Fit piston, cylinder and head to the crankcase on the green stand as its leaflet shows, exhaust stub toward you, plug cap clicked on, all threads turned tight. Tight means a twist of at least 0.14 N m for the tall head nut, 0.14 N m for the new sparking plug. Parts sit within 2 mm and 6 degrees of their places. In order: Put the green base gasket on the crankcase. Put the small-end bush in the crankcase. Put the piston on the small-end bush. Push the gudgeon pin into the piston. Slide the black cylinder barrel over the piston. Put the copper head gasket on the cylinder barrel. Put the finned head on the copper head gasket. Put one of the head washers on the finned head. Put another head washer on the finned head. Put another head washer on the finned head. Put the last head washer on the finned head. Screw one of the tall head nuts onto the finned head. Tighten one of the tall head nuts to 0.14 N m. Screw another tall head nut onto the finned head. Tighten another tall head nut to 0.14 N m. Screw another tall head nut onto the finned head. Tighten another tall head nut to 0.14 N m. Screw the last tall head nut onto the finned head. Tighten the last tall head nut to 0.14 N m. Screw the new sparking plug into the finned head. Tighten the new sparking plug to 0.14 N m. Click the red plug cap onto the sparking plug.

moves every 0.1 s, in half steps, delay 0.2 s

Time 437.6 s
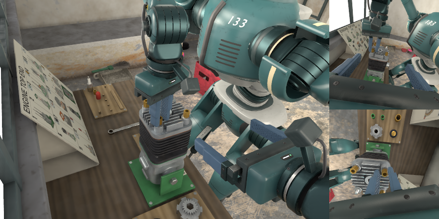C539 R502595353499600497430498428022e486521425 L530576326455526586589500546109e623577306

R500500500500404503500
R499500501500396503500e477522500
R499500501501396501500
R500500500501394501500e482524499
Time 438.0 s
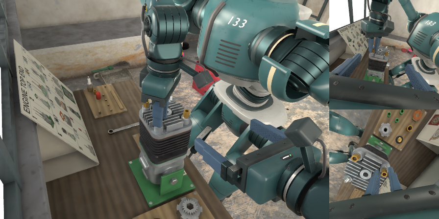C539 R502595353499600497477497403022e483524425 L529576326455526586589500546109e623577306

R499502499500396503500
R500500500500396503500
R500500500501396501500e487522499
R500500500501394501500
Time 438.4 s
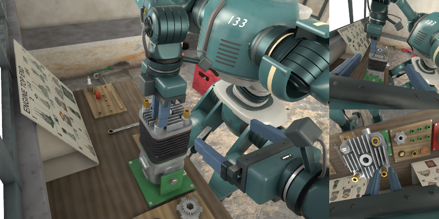C539 R502595353499600497554498416022e478529425 L530576326455526586589500546109e623576306

R500500500501394501500
R500500500501396501500e490520499
R500500500500396503500
R500500500500396503500
